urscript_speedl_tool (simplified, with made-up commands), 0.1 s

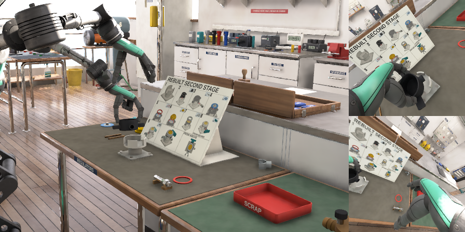R -132 216 1429, 0 100 0, 94 0 34, 96, tips 15 -12 123, 21 106 124, 4 106 125, -13 107 122, -28 104 102. L -173 408 1682, 6 99 -14, -95 1 -30, 64, tips 15 -7 125, 24 -86 125, 6 -87 125, -10 -43 56, -22 -42 51. Base. Camera 545, 0 23 97, 100 -1 0

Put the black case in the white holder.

right: speedl(in_tool([0.000, 0.000, 0.000, 0.00, 0.00, 0.00]), a=5)
right: rq_move(0)
right: set_thumb([0.000, 0.000, 0.000])
right: set_index([0.000, 0.000, 0.000])
right: set_middle([0.000, 0.000, 0.000])
right: set_ring([0.000, 0.000, 0.000])
right: set_little([0.000, 0.000, 0.000])
left: speedl(in_tool([0.073, -0.057, 0.032, 0.14, 0.10, -0.64]), a=5)
left: rq_move(122)
left: set_thumb([0.000, 0.000, 0.000])
left: set_index([0.000, 0.000, 0.000])
left: set_middle([0.000, 0.000, 0.000])
left: set_ring([0.000, 0.000, 0.000])
left: set_little([0.000, 0.000, 0.000])
set_base([0.000, 0.000, 0.00])
